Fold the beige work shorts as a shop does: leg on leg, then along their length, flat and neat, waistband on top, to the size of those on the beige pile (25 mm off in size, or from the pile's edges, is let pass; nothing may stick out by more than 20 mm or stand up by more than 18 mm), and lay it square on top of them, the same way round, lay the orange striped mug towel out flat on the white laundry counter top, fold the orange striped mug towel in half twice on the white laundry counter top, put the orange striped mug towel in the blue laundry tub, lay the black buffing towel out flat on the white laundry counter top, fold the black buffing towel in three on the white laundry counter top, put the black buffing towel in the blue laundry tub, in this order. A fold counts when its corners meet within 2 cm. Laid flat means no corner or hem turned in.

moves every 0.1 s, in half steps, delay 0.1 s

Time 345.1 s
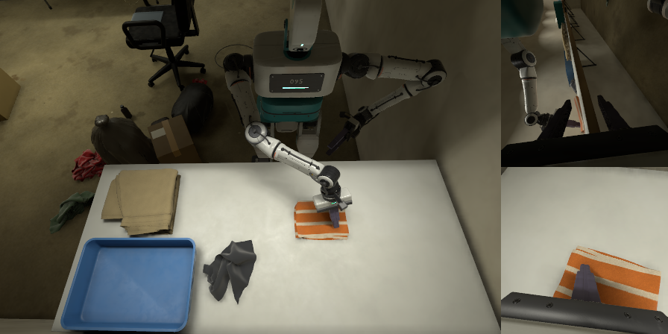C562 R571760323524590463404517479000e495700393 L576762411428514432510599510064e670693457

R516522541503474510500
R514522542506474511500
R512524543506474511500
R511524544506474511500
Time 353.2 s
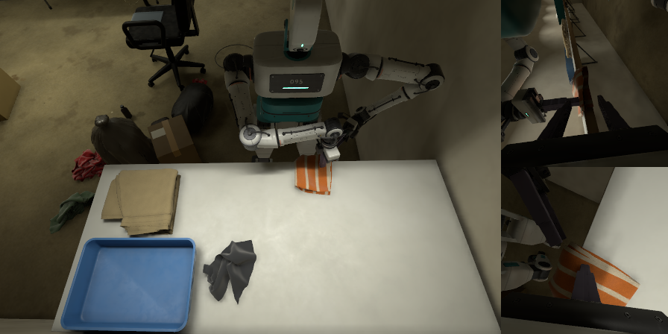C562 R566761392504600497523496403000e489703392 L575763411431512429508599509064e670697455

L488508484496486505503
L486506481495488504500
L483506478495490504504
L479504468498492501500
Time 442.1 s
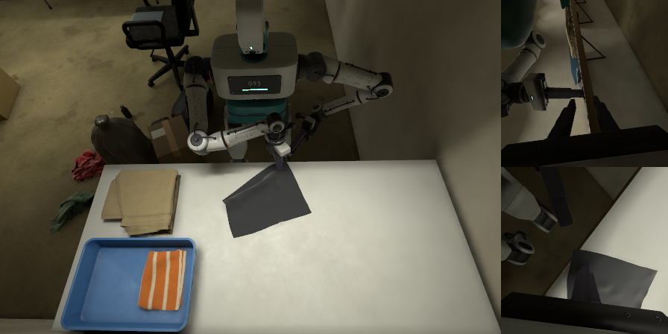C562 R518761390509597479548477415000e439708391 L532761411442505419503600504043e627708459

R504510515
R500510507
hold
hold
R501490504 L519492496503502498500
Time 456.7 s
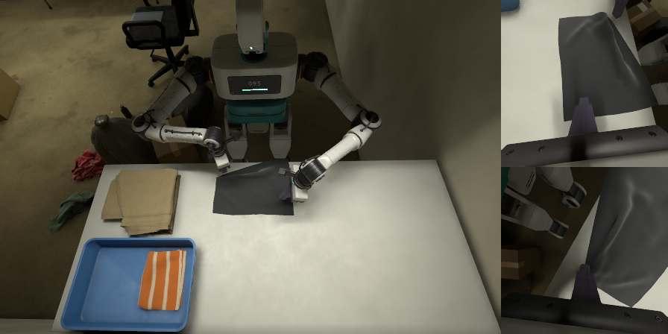C562 R455755384499600502536503407000e385699405 L518751349471596504500496600000e594695398

L518482474489498476500e478464484
L516484475489498478500e480466487
L516484478490498480500e482466489
L514484482491498484500
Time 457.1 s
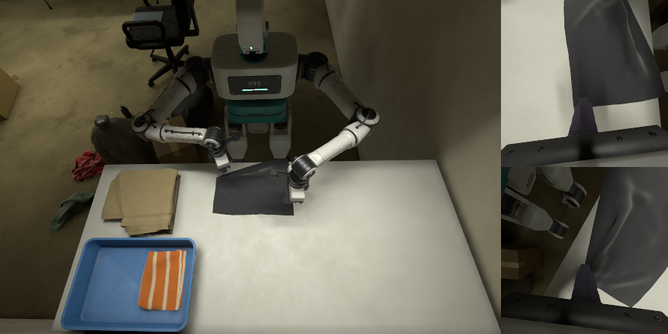C562 R455755384499600502536503407000e385699405 L522747343488599495499504600000e589687394

L511486484493498488500
L509488488494498489500
L507494492
L502498496498500497500
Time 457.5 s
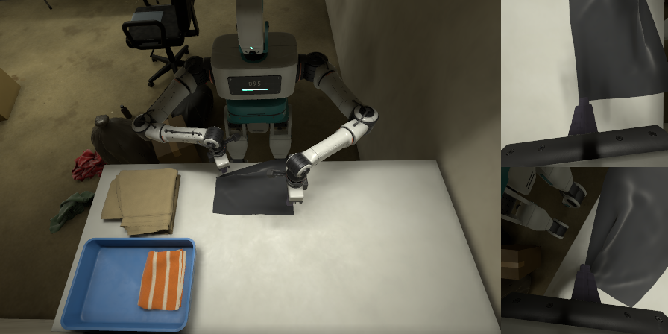C562 R455755384499600502536503407000e385699405 L525744340498599490497510599000e586683393

hold
hold
hold
R503504500 L500510500
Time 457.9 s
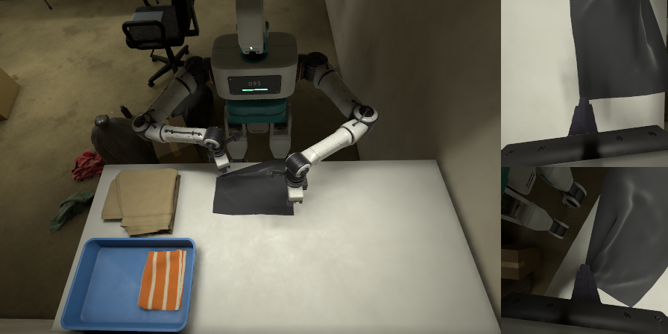C562 R455755384499600502536503407000e385699405 L525744340499599489498510599000e585682392

R506508501 L500522500
R508512504 L500534500
R511514504 L498542501
R512516503 L500548503
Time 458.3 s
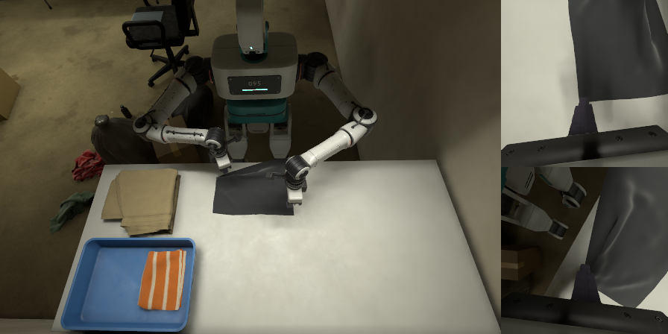C562 R456757385499600502536503407000e386700405 L525750340499599490498510599000e585684392

R511518502 L500546500
R510514503 L500538500
R507508502 L498526501
R503504500 L500514500
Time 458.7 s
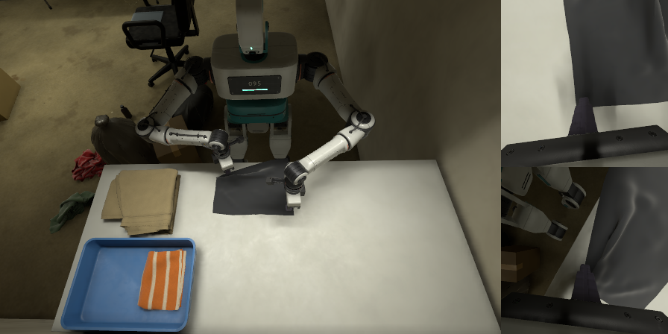C562 R459760385499600503536503407000e388702404 L525759340499599490498510599000e585689393

R500502500
L500500500
hold
L500500500
R500506500 L500508500
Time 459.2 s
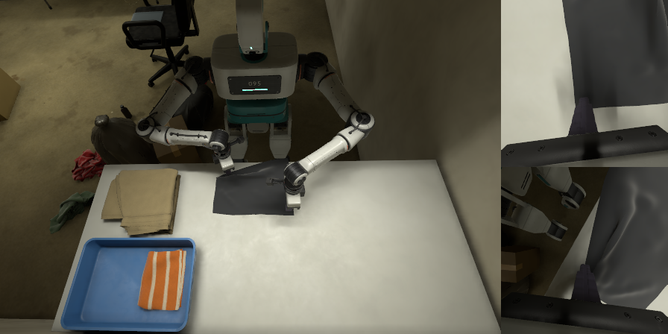C562 R459760385499600502536503407000e388702404 L525760340499599490498510599000e585690393

R500512500 L500516500
L500516500
R500500500 L500512500
R500502500
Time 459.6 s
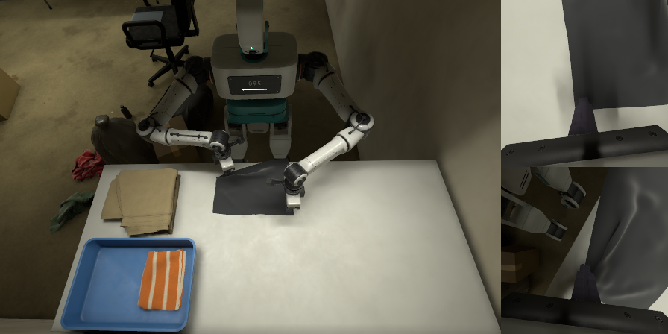C562 R459762385499600502536502407000e388703404 L525762340499599489498511599000e585690393

R500504500
R500506500
hold
R501506502502502499500 L501510494
R500506503502506499500 L500510490501500502500
R502506506500512500500 L501510484
R502506509501516502500 L501510482
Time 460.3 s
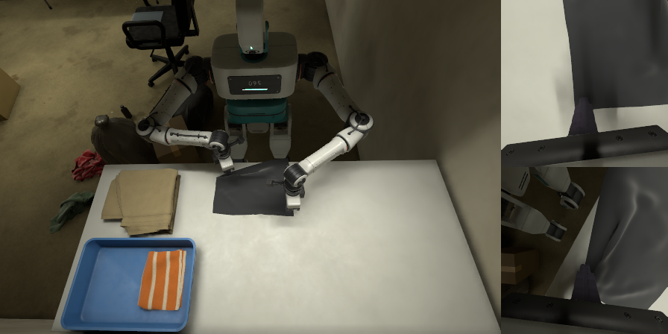C562 R459762385500600502534502406000e387703404 L524762339498599490498510599000e584691392

R502506509503516500500 L502508479
R502506509503516500500 L502508479
R502506509501516502500 L503508478
R502506509501516502500 L503508478
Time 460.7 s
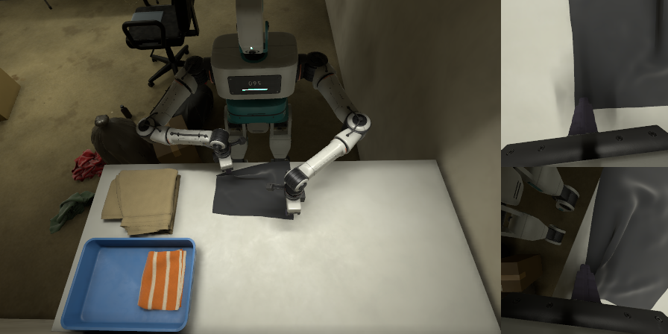C562 R459762387500600502523502403000e388704404 L524762335498599490498510599000e582691391

R501506512503518500500 L502508479
R501508512503518500500 L500508477
R502508509501516502500 L502508476
R502508509501516502500 L502508479
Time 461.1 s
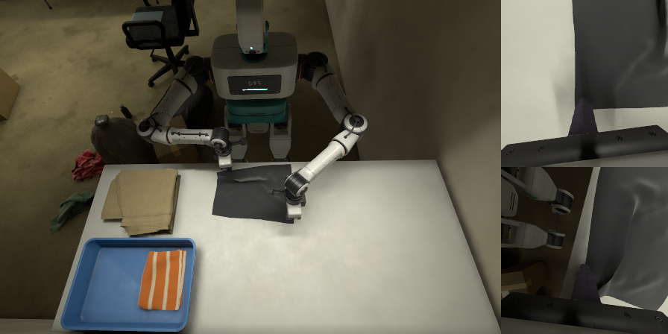C562 R460762389500600502510502400000e388704405 L524762331498599490498510599000e579691390

R502508509502514499500 L502508483
R500508507502510499500 L502508486
hold
hold
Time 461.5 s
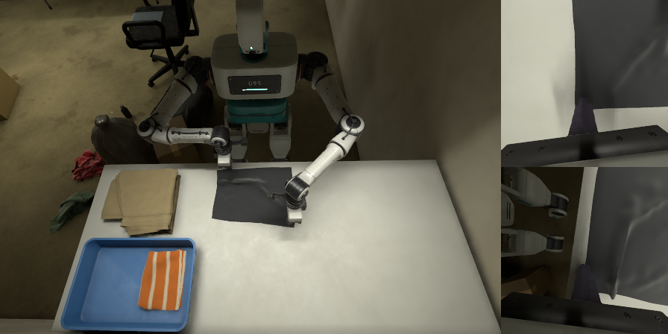C562 R460762390500600501500501400000e388705405 L525762327498599490498510599000e576691389

hold
hold
R498494501503500500510 L502496499
R499478498503500500512 L500482500500500500510
R497468490 L501468504500500500508
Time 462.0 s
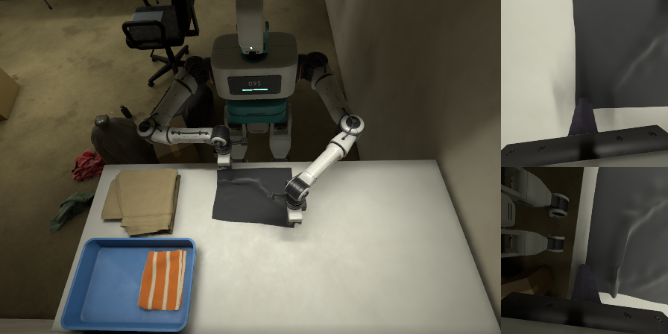C562 R460761390500600502499502400000e388705405 L525761327498599490498510599000e576691389

R490468483500500500518 L500462513502502499516
R482472466 L501466532
R478480454498500501506 L501474552502502499516
R478488451 L504482562504502499500
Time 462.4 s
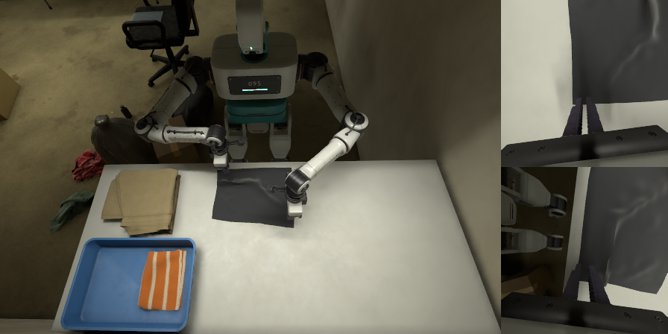C562 R457754384500600502499502400024e387701404 L525753332499600491499509600014e579687390

R481494454 L503490565504502499512
R484500459 L501496562504502499500
R488506464 L501500559506502498511
R491510472 L501500559507502500500
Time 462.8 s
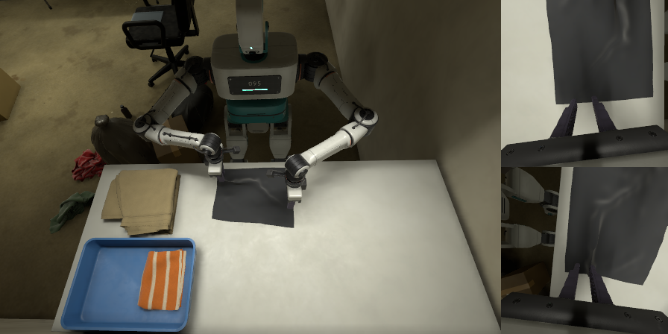C562 R453753375500600502499502400024e386699404 L525751346499600493500507600046e587686393

R493514480 L503502560507500500503
R496522488 L504502559507500500500
R499530496 L502502556507502500500
R500530500 L500502547
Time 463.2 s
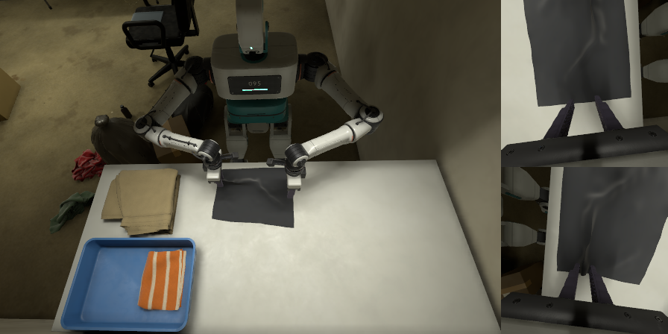C562 R452757371499600502499502400024e387700404 L526751359500600497501503600051e592686396

R498526501 L501504534504500499500
R498516501 L500502517
hold
hold
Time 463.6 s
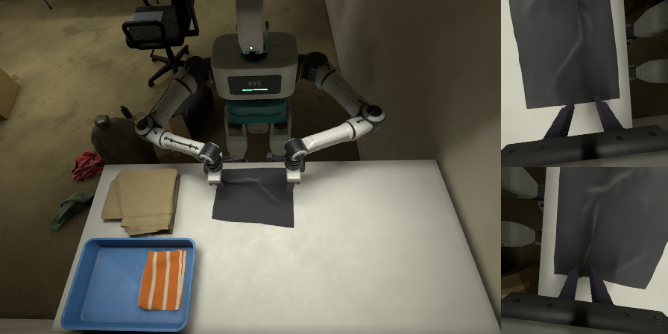C562 R452762371499600502499502400024e386703405 L526752365500600499501501600051e594687397

hold
R500504500
R500508500
R500510500
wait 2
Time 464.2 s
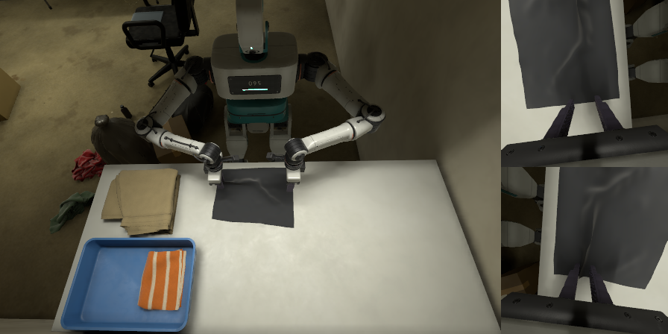C562 R452762371499600501499501400024e386703405 L526752365500600499502501600051e594687397

R500508500500500500506
hold
hold
hold
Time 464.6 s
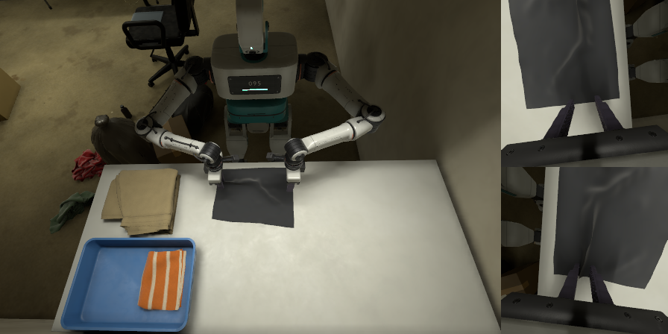C562 R452762371499600500499500400025e386703405 L526752365500600499502501600051e594687397

R500508500502500499506
hold
R500508500503500500507
hold
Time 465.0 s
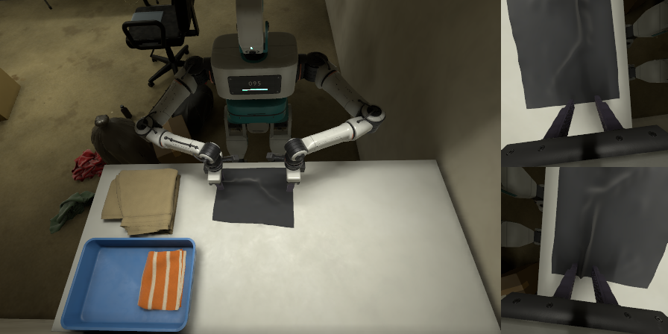C562 R452762371500600501499501400042e386703405 L526752365500600499502501600051e594687397

R500510500500500500506
hold
R500508500502500499506
hold
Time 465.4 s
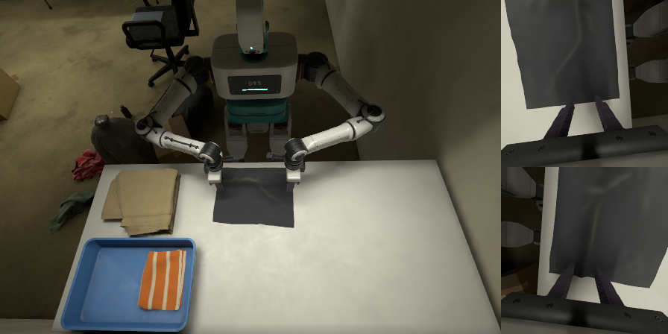C562 R452762371499600500499500400047e386703405 L526752365500600499502501600051e594687397

R499508498503502500507
hold
R500508500500500500506
hold
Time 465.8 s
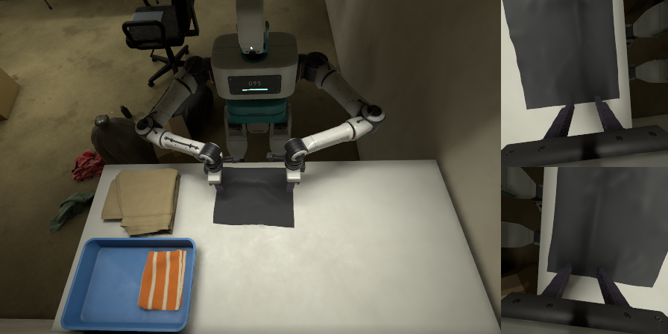C562 R452762371499600501498501400066e386703405 L526752365500600499502501600051e594687397

R500508500503500500506
hold
hold
hold
hold
